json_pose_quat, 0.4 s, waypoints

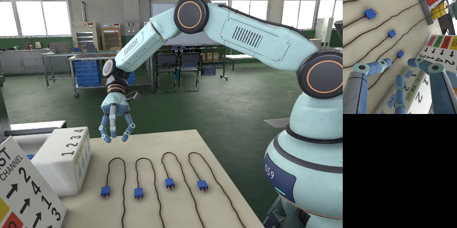R 533 -168 133, 4 70 -71, 90 29 34, 39, tips 0 -28 146, 24 14 146, -24 14 146. Base. Camera 469 557 445, -15 -93 -32, -99 17 -2
{"arm": {"position": [0.533, -0.168, 0.133], "rotation": [0.183, -0.495, -0.781, -0.333], "gripper": 0.039, "thumb": [0.000, -0.028, 0.146], "index": [0.024, 0.014, 0.146], "middle": [-0.024, 0.014, 0.146]}, "base": [0.000, 0.000, 0.000]}

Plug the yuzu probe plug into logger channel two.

{"arm": {"position": [0.557, -0.111, 0.081], "rotation": [0.196, -0.441, -0.816, -0.319], "gripper": 0.042, "thumb": [0.000, -0.029, 0.146], "index": [0.025, 0.014, 0.146], "middle": [-0.025, 0.014, 0.146]}}
